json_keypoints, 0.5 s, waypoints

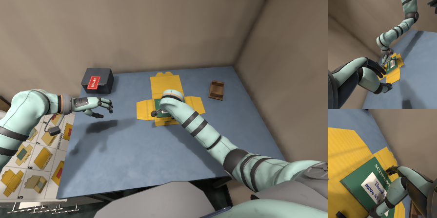R 511 -193 787, -2 -21 -98, 99 -15 2, 81, tips 13 -27 92, 18 106 93, 3 106 95. L 469 81 909, 5 -37 -93, -15 92 -37, 26, tips 13 -20 105, 17 -59 105, 3 -59 105. Base. Head -17 50. Camera 114 -22 1390, 54 -19 -82, -29 -96 3
{"right": {"points": [512.9, -168.1, 904.3, 461.3, -185.7, 786.1, 560.8, -200.5, 787.7], "thumb": [12.7, -27.0, 92.5], "index": [18.0, 105.9, 93.4], "middle": [3.3, 106.5, 95.1]}, "left": {"points": [462.8, 124.6, 1020.3, 465.2, 101.5, 900.4, 471.9, 59.6, 917.3], "thumb": [13.1, -20.4, 104.8], "index": [17.5, -58.6, 105.2], "middle": [3.2, -58.8, 105.2]}, "base": [0.0, 0.0, 0.000], "head": [-0.296, 0.875]}

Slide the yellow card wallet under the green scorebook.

{"right": {"points": [509.7, -166.0, 893.9, 458.1, -183.7, 775.8, 557.6, -198.5, 777.4], "thumb": [12.7, -26.8, 92.5], "index": [17.9, 106.5, 93.2], "middle": [3.3, 106.5, 95.0]}, "left": {"points": [462.6, 124.8, 1020.4, 464.9, 101.7, 900.5, 471.6, 59.9, 917.3], "index": [18.2, -59.4, 104.6], "middle": [3.3, -58.5, 105.6]}, "base": [0.1, 0.0, 0.000], "head": [-0.294, 0.874]}
